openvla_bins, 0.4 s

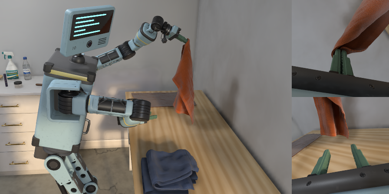R 39 111 1781, 82 -6 57, 56 31 -77, 52. L 245 -345 1784, 85 45 28, -36 11 93, 3. Base. Camera 1772, 1 -92 -38

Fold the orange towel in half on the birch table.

128 127 127 128 128 128 120 127 126 127 128 128 127 6 128 128 128
